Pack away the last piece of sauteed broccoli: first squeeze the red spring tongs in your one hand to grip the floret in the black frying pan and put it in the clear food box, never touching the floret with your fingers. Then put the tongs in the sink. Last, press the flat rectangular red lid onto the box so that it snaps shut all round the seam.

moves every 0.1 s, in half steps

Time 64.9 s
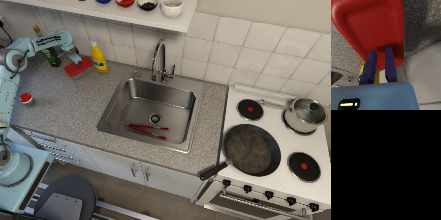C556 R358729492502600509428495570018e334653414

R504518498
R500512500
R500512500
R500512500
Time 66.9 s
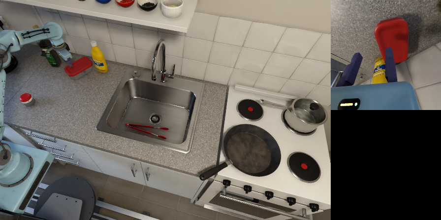C556 R352709475495600498428498570054e331636403

R471456428485500509510
R480466445487500506500
R485476463491500504500
R491490480
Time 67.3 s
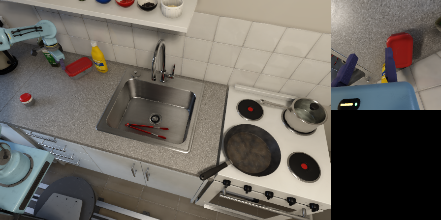C556 R348702464491599491429500570060e329628396

hold
R500500500499500502500
hold
R500500500
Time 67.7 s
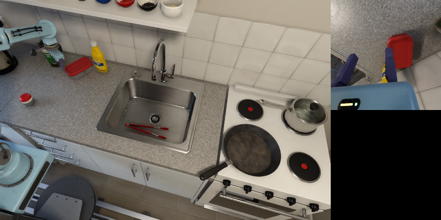C556 R348702464490599490429500570060e329627395

hold
hold
hold
hold
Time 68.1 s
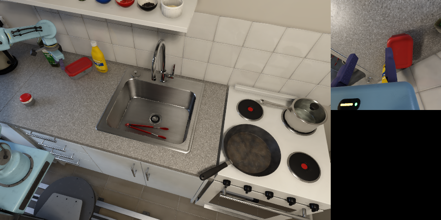C556 R348702464490599490429500570060e329627395

hold
hold
hold
hold
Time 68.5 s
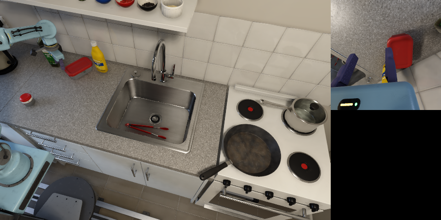C556 R348702464490599490429500570060e329627395

hold
hold
hold
hold
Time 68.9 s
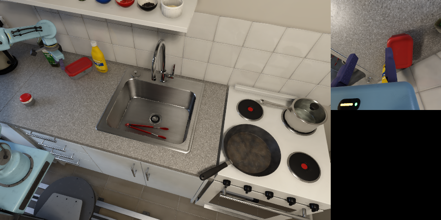C556 R348702464490599490429500570060e329627395

done
